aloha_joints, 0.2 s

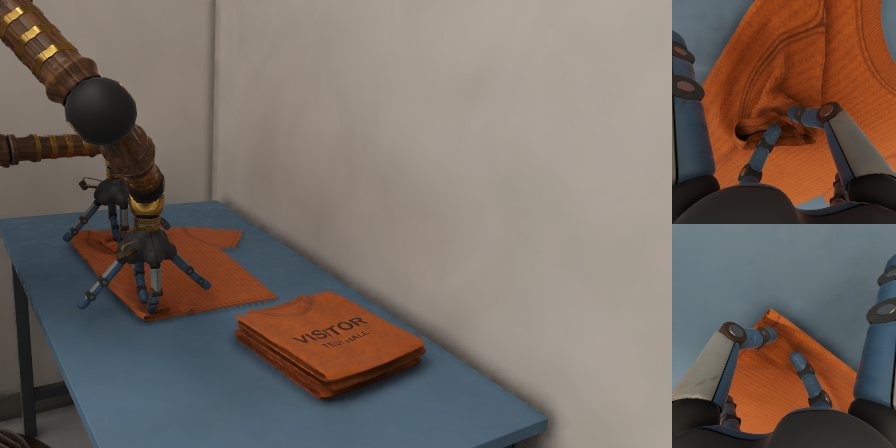R joints 60 57 -132 102 43 -64 -24, 457 -223 830, 0 0 -100, 0 100 0, 34, tips 0 -27 179, 146 0 158, 0 27 179, -145 0 158. L joints 33 -3 -31 95 -2 -92 -91, 517 238 834, 0 0 -100, -2 100 0, 21, tips 0 21 179, 144 0 160, 0 -20 179, -145 0 158. Torso joints 614. Base. Camera 21 -1631 1489, 53 79 -30, 84 -54 7
[0.568, -0.059, -0.540, 1.659, -0.031, -1.606, -1.584, 0.11, 0.000, 0.021, 0.179, 0.144, 0.000, 0.160, 0.000, -0.020, 0.179, -0.145, 0.000, 0.158, 1.052, 0.990, -2.312, 1.777, 0.755, -1.119, -0.411, 0.18, 0.000, -0.027, 0.179, 0.146, 0.000, 0.158, 0.000, 0.027, 0.179, -0.145, 0.000, 0.158, 0.614, 0.000, 0.000, 0.000]

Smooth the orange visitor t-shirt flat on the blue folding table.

[0.567, -0.058, -0.541, 1.656, -0.031, -1.602, -1.583, 0.11, 0.000, 0.021, 0.179, 0.147, 0.000, 0.157, 0.000, -0.021, 0.179, -0.145, 0.000, 0.157, 1.050, 0.986, -2.313, 1.770, 0.754, -1.115, -0.413, 0.18, 0.000, -0.028, 0.179, 0.146, 0.000, 0.157, 0.000, 0.027, 0.179, -0.146, 0.000, 0.158, 0.614, 0.000, 0.000, 0.000]
